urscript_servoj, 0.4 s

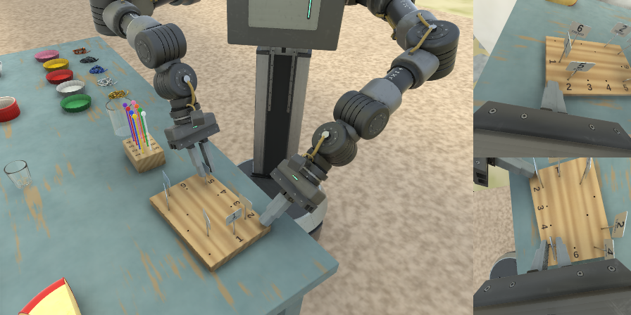R joints 89 26 -95 83 -59 -3 96, 649 -118 69, 27 34 -90, 78 -63 0, 16. L joints 83 17 -106 65 -22 2 -89, 744 37 35, 48 -57 -66, -77 -64 0, 0. Torso joints 689. Camera 1225 70 581, -77 -15 -62, -19 98 -1
servoj([1.5582, 0.4465, -1.6574, 1.4499, -1.0283, -0.0466, 1.6721]) # right
rq_move(218) # right
servoj([1.4494, 0.2973, -1.8550, 1.1310, -0.3855, 0.0319, -1.5601]) # left
rq_move(255) # left
set_torso([0.689])

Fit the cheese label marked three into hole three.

servoj([1.5562, 0.4481, -1.6578, 1.4471, -1.0267, -0.0461, 1.6679]) # right
rq_move(255) # right
servoj([1.4467, 0.2925, -1.8582, 1.1219, -0.3901, 0.0367, -1.5604]) # left
